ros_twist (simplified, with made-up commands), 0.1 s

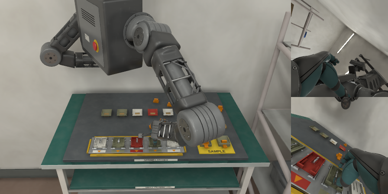R 122 -151 55, 10 18 -98, 49 85 21, 22, tips 15 21 124, 15 72 125, 7 43 74, -10 40 66. L 146 147 518, -40 -20 90, -79 57 -22, 96, tips 15 12 123, 21 -106 124, 4 -106 125, -13 -107 122. Base. Camera -370 -912 873, 42 73 -54, 87 -50 0

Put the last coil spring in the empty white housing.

right_twist: {linear: {x: 0.009, y: 0.024, z: -0.006}, angular: {x: 0.00, y: 0.00, z: 0.00}}
right_gripper: {position: 0.022}
right_thumb: {thumb_x: 0.000, thumb_y: 0.000, thumb_z: 0.000}
right_index: {index_x: 0.000, index_y: 0.000, index_z: 0.000}
right_middle: {middle_x: 0.000, middle_y: 0.000, middle_z: 0.000}
right_ring: {ring_x: 0.000, ring_y: 0.000, ring_z: 0.000}
left_twist: {linear: {x: 0.000, y: 0.000, z: 0.000}, angular: {x: 0.00, y: 0.00, z: 0.00}}
left_gripper: {position: 0.096}
left_thumb: {thumb_x: 0.000, thumb_y: 0.000, thumb_z: 0.000}
left_index: {index_x: 0.000, index_y: 0.000, index_z: 0.000}
left_middle: {middle_x: 0.000, middle_y: 0.000, middle_z: 0.000}
left_ring: {ring_x: 0.000, ring_y: 0.000, ring_z: 0.000}
cmd_vel: {linear: {x: 0.000, y: 0.000}, angular: {z: 0.00}}
